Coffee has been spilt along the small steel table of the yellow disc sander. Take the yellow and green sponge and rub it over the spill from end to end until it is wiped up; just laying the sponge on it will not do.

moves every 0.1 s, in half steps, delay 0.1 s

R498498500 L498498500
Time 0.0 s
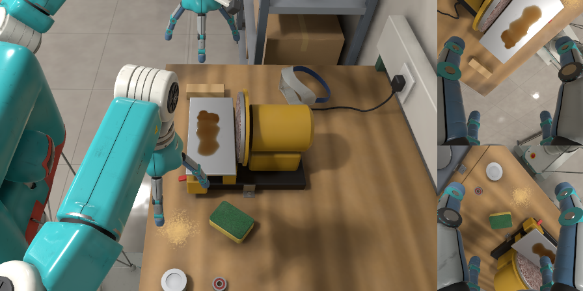C550 R480640345500600500501500600126t500427623i572500623m500572623r428500623e456599278 L496625428500600501499501400126t500573623i573500623m500427623r427500623e441585474

R498498498 L501502484500504500500
L507510458500508500500
R495498495 L513518431500512500500
R494498491 L518524410500518500500
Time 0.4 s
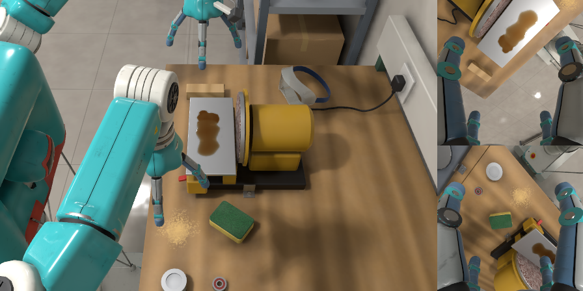C550 R480640345500600500501500600126t500427623i572500623m500572623r428500623e456599278 L497627422500600501495501400126t500573623i573500623m500427623r427500623e443585471

R494496489 L520528401500520500500
R494496489 L522528399500520498500
R492496487 L520528397500520498500e532514414
R491498485 L520528397500520500500e527518408
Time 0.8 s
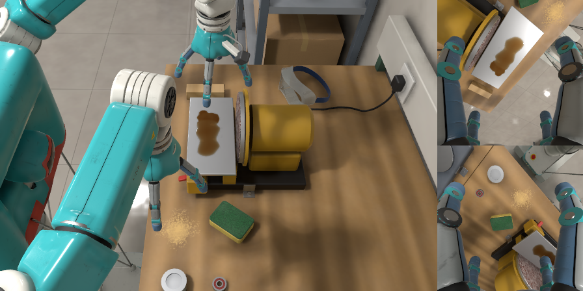C550 R479640343500600500501500600126t500427623i572500623m500572623r428500623e455599276 L502633401500600501480501402126t500573623i573500623m500427623r427500623e452588456

R491498483 L520530399498520500500e525526405
R491496481 L520534401498520500500e521536405
R489496482 L519542408500520498500
R489496482 L518554414500520498500
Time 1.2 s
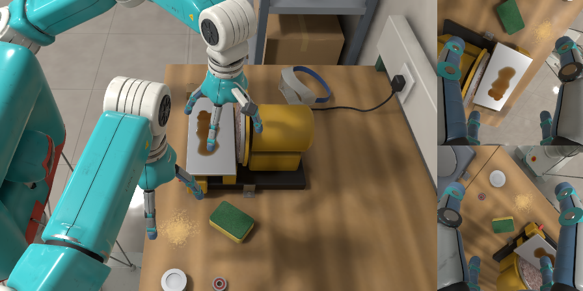C550 R477640339500600500501500600126t500427623i572500623m500572623r428500623e454599272 L507641379499600500465500406126t500573623i573500623m500427623r427500623e458594434

R489498482 L516570426500520498500
R491498483 L515582441500520498500
R491498483 L514592459500520498500
R491498485 L510600476500520500500
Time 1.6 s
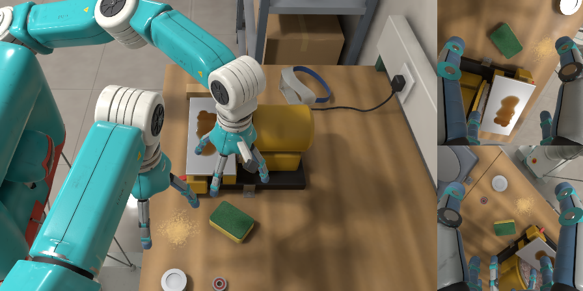C550 R476640335500600500501500600126t500427623i572500623m500572623r428500623e452599268 L511658364500600501451501413126t500573623i573500623m500427623r427500623e460606417

R491496485 L508602489500518500500
R492496487 L506604497500514498500
R492498489 L504598499500508498500
R494498491 L504588501
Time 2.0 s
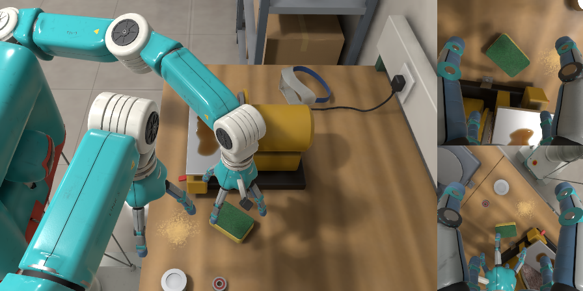C550 R474640332500600500501500600126t500427623i572500623m500572623r428500623e450600265 L513681362500600501441501419126t500573623i573500623m500427623r427500623e462619414

R495496493 L502574500
R495496495 L502554500
L500530500
L498510500
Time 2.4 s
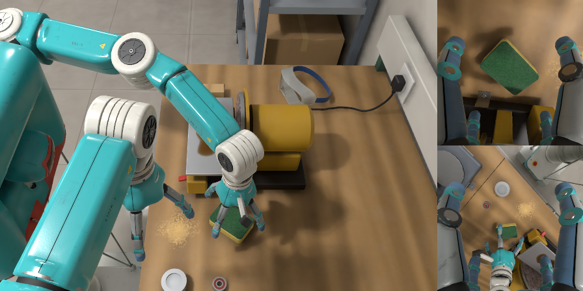C550 R474640330500600500501500600126t500427623i572500623m500572623r428500623e449600263 L513696362500600501441500419126t500573623i573500623m500427623r427500623e463629412

hold
hold
hold
hold
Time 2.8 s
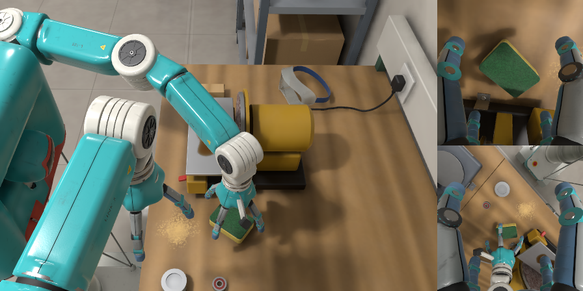C550 R474640330500600500501500600126t500427623i572500623m500572623r428500623e449600263 L513697362500600500441500419126t500573623i573500623m500427623r427500623e463630412

hold
R496496501 L498494500
L498492500
R496496499
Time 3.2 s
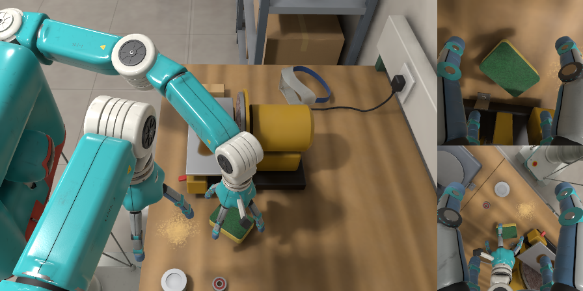C550 R474640330500600500501500600126t500427623i572500623m500572623r428500623e449600263 L513696362500600500441501419126t500573623i573500623m500427623r427500623e463630412

hold
R498496500
L496506503t500495500i495500500m500505500r505500500
L496536513500502500500t500488500i488500500m500512500r512500500
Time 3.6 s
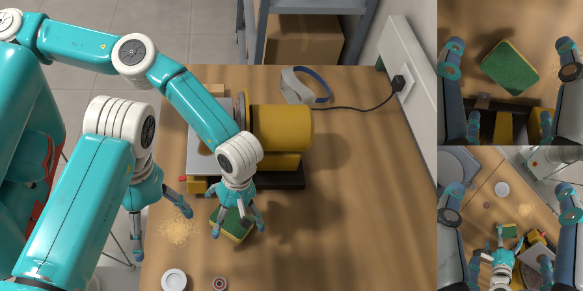C550 R473640330500600500501500600126t500427623i572500623m500572623r428500623e449600263 L513696362500600500441500419126t500573623i573500623m500427623r427500623e463629413

L496562523t500488500i488500500m500512500r512500500
L497566519500502500500t500490500i489500500m500511500r511500500
L497554509t500494500i489500500m500511500r511500500
L496536503t500495500i489500500m500511500r511500500
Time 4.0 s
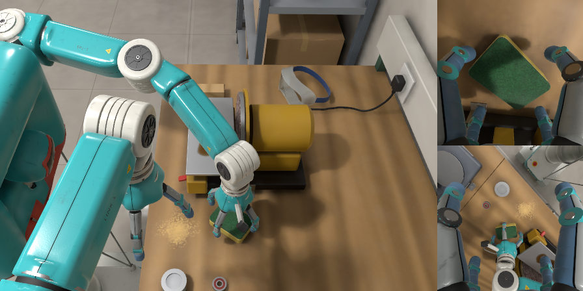C550 R474640330500600500501500600126t500427623i572500623m500572623r428500623e449600263 L513709366500600500440500420103t500558623i558500623m500442624r442500623e464635416

L498518500t500495500i489500500m500511500r511500500
L498506500t500494500i489500500m500511500r511500500
Lt500493500i488500500m500511500r511500500
Lt500492500i488500500m500512500r512500500
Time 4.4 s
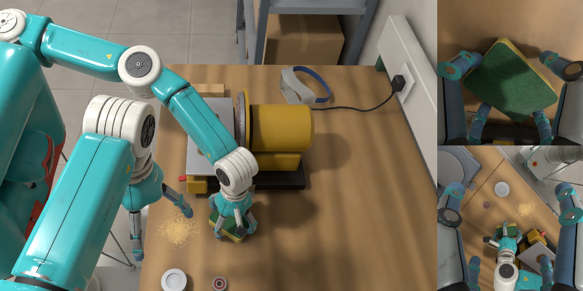C550 R473640330500600500501500600126t500427623i572500623m500572623r428500623e449600263 L513713366500600500440500420084t500552624i549500623m500455624r452500623e464638415

Lt500492500i488500500m500505500r512500500
Lt500492500i501500500m500505500r499500500
Lt500490500
Lt500498499i494500499m500507499r507500499
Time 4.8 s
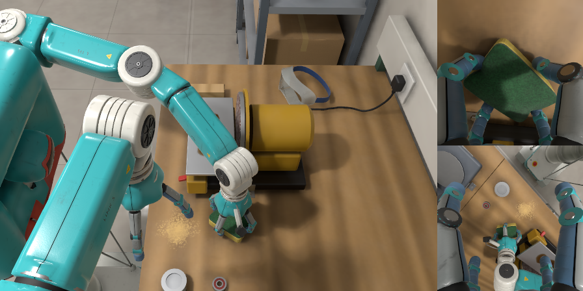C550 R473640330500600500501500600126t500427623i572500623m500572623r428500623e449600263 L513713366500600500440500420066t500542624i547500624m500463624r454500624e464638415

Lt500495498i484500498m500512497r516500498
Lt500492498i479500497m500516495r521500497
Li481500497m500514496r519500497
Lt500491499i483500498m500512497r517500497
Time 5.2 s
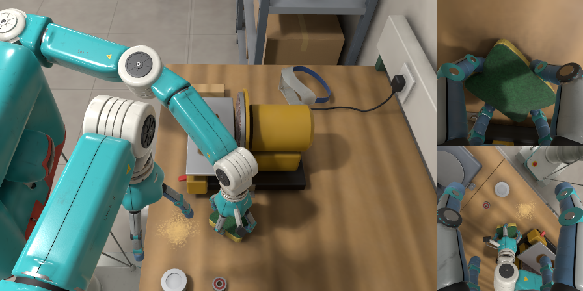C550 R473640330500600500501500600126t500427623i572500623m500572623r428500623e449600263 L513713366500600500440500420054t500538623i541500623m500471622r460500623e464638415

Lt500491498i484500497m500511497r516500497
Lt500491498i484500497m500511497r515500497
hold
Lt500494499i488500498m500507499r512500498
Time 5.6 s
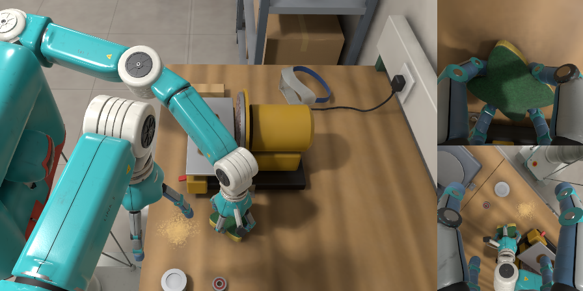C550 R473640330500600500501500600126t500427623i572500623m500572623r428500623e449600263 L513713366500600500440500420045t500534622i536500622m500476621r465500623e464638415

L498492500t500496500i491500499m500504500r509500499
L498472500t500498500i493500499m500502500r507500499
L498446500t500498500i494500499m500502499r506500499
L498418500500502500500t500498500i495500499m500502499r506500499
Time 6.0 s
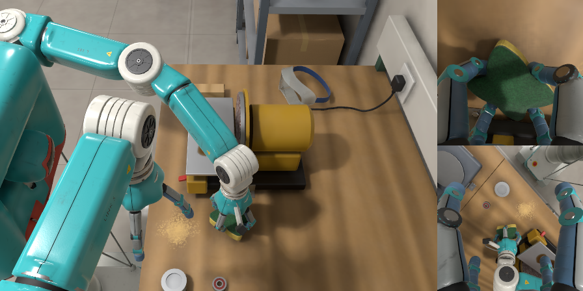C550 R474640330500600500501500600126t500427623i572500623m500572623r428500623e449600263 L513709366500600500440500420048t500535623i537500623m500474623r464500623e464637415

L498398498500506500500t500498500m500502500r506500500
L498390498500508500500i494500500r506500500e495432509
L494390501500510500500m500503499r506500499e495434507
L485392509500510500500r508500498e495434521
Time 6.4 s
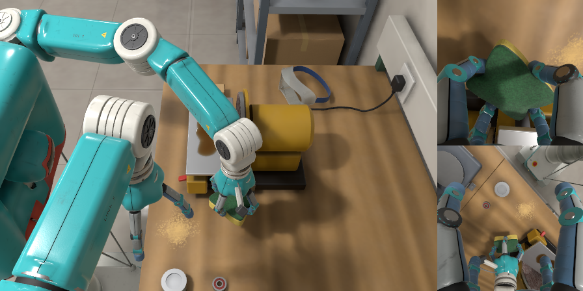C550 R473640330500600500501500600126t500427623i572500623m500572623r428500623e449600263 L513688366500600500436501423052t500537624i540500624m500471624r461500624e465624418

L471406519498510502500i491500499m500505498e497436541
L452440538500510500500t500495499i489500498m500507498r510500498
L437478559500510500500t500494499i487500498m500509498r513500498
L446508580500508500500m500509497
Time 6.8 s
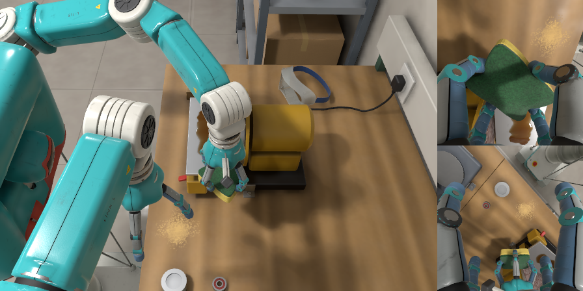C550 R473640330500600500501500600126t500427623i572500623m500572623r428500623e449600263 L505672372501600500430501428052t500537623i540500624m500472623r461500624e464610428

L466526591500508502500r512500498
L483530582500508502500t500496499i490500498m500505498r509500498
L496524561500506500500t500497499i492500499m500504499r507500499
L498512535t500498499i493500499m500503499
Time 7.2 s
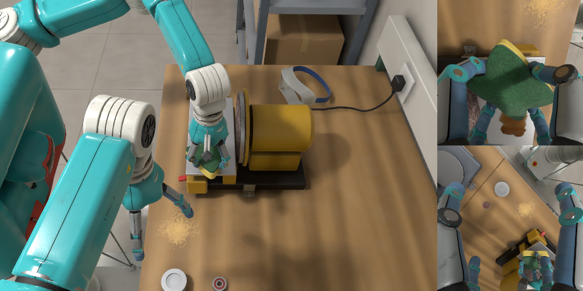C550 R474640330500600500501500600126t500427623i572500623m500572623r428500623e449600263 L499677389500600500426500433049t500536623i539500624m500473623r463500624e463607449

Li494500499m500502499r506500499
L498498500m500502499
Lt500495499i490500498m500506498r509500498
Lt500492498i485500497m500511497r515500497
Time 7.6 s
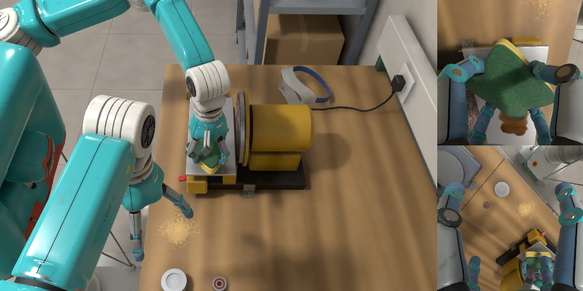C550 R473640330500600500501500600126t500427623i572500623m500572623r428500623e449600263 L499678392500600500426500433053t500537623i540500624m500471623r461500624e462607453

Lt500489498i481500496m500515495r519500496
L498510498
L500530498t500494499i487500498m500509497r513500497
L500534510i490500498m500506499r510500498
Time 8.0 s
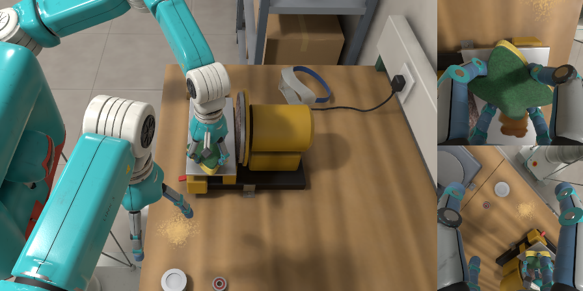C550 R473640330500600500501500600126t500427623i572500623m500572623r428500623e449600263 L499680392500600500426500433043t500533623i535500623m500477622r466500623e463608452

L500516526t500497499i492500498m500504499r508500498
L500506549t500498500i493500499m500502500r506500499e491494534
L499504569i494500499r505500499
L499504577t500498500m500501500
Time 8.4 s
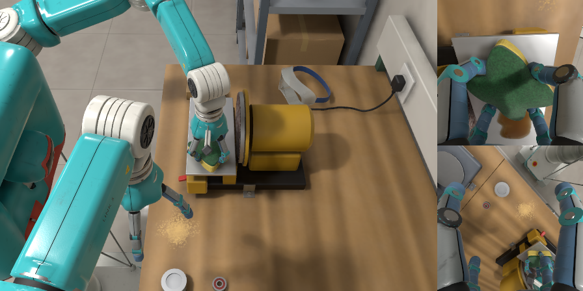C550 R473640330500600500501500600126t500427623i572500623m500572623r428500623e449600263 L499683399501600500426500433047t500535623i538500623m500475623r465500623e462609456

L499504581i493500499r505500499
L499502581502500502500i493500499
L499502581m500502499
L499504581t500497499
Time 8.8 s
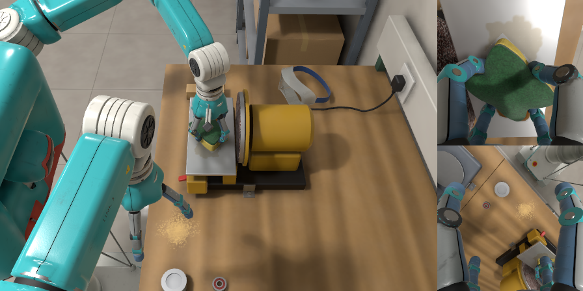C550 R473640330500600500501500600126t500427623i572500623m500572623r428500623e449600263 L499683415500600500425500433050t500536623i540500623m500473623r463500623e458609469

L499504581r506500499
L497502580i492500500
L497502580t500494499i489500499m500507498r510500499e469500546
L496502572t500491499i484500498m500511497r514500498e472498537
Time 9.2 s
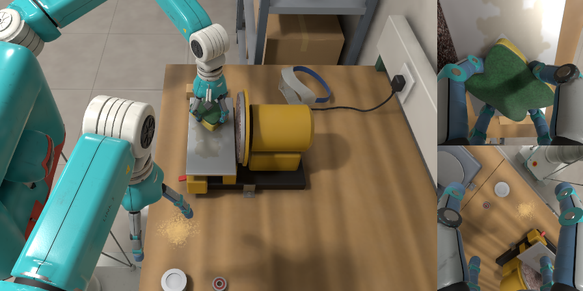C550 R473640330500600500501500600126t500427623i572500623m500572623r428500623e449600263 L499683431500600500425500433051t500537623i541500623m500472623r462500623e452609480

L493502558t500490498i482500497m500513496r516500497e475496531
L491502530t500492498i484500497m500510497r513500497e485500519
L489502496t500496499i488500498m500506498r509500498
L490502463t500497500i491500499m500503499r507500499
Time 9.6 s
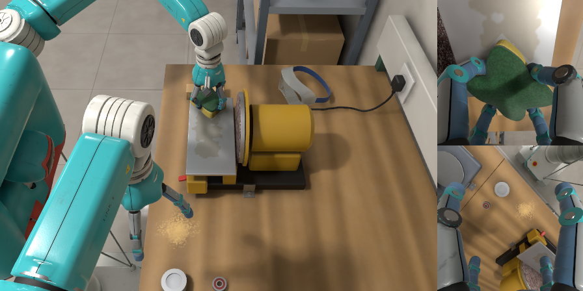C550 R473640330500600500501500600126t500427623i572500623m500572623r428500623e449600263 L498683440500600500426500433044t500533623i537500623m500476622r466500623e447609486

L492502439t500498500i493500499m500502499r506500499
L496502426t500498499r506500499
L497502423t500498499i494500499m500503499r506500499
L498502425t500498500m500503500
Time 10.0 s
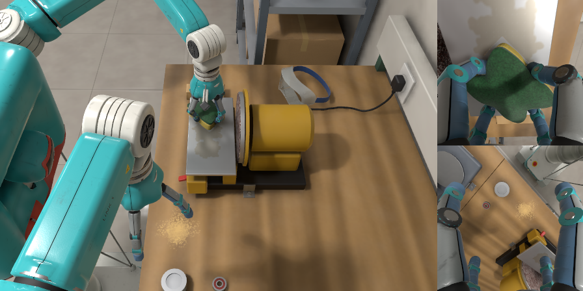C550 R473640330500600500501500600126t500427623i572500623m500572623r428500623e449600263 L497684427500600500426500433048t500535623i538500623m500473623r462500623e451609480

L497502423t500498500i494500500m500503500e528496447
L495502424
L495502424r507500499
L497502423i493500499m500504499
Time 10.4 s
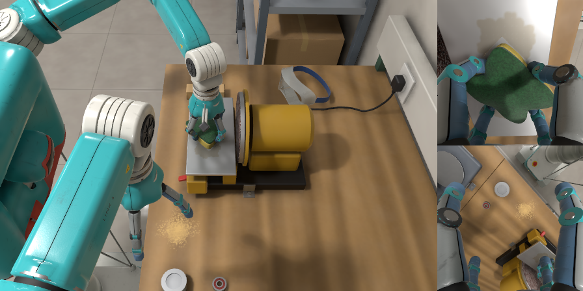C550 R473640330500600500501500600126t500427623i572500623m500572623r428500623e449600263 L497684412500600501426500433051t500536623i539500624m500472624r461500623e457608469

L497502423
L496502428i493500499
L497502436
L498490450
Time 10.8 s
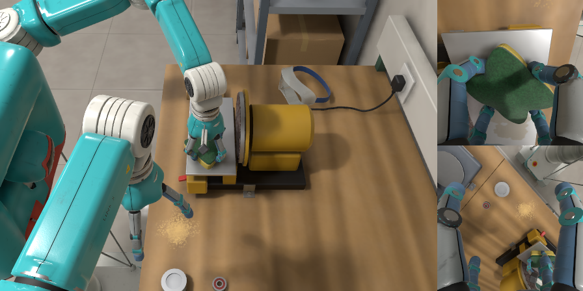C550 R473640330500600500501500600126t500427623i572500623m500572623r428500623e449600263 L497684396500600501426500433051t500536623i539500624m500471624r460500623e462609457

L496468466
L497462480r509500499
L497476492t500496499i490500499m500507498r511500499
L498490498t500495499
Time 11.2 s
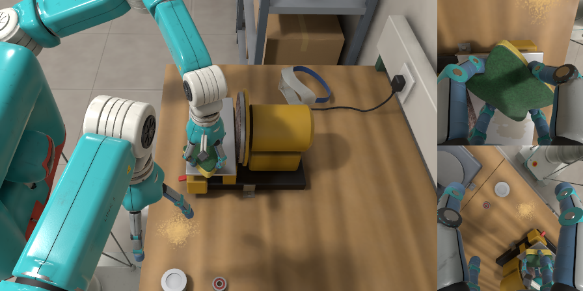C550 R473640330500600500501500600126t500427623i572500623m500572623r428500623e449600263 L497679390500600501426500433052t500536623i540500624m500471624r460500623e463608451

hold
Lt500496499
Li491500499m500505499r509500499
L502494488t500497500i492500499r508500499
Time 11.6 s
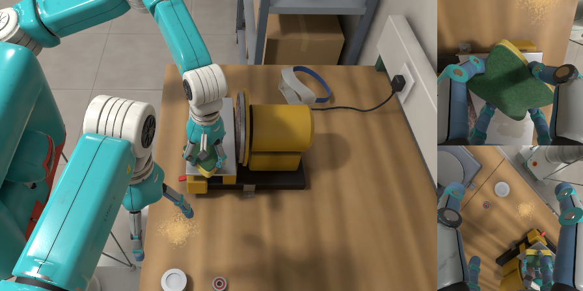C550 R473640330500600500501500600126t500427623i572500623m500572623r428500623e449600263 L497678390500600500426500433051t500536623i540500624m500472624r462500624e463607451

L510490464500498500500m500504499e504498463
L520486438500494500500i492500499r508500499e507502434
L531484418500490500500t500497499r507500499
L541490414500490500500i493500499
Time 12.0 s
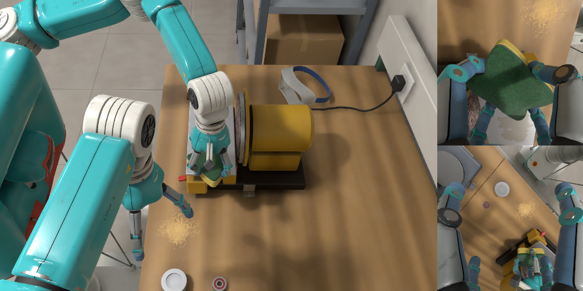C550 R473640330500600500501500600126t500427623i572500623m500572623r428500623e449600263 L501676380500600500428500431052t500537624i540500624m500471624r461500624e464607443

L549502419500492498500
L545524432500492498500
L534556450500490498500t500495499i491500498m500506498r509500498
L522582474500490498500t500494499i489500498m500507498r511500498
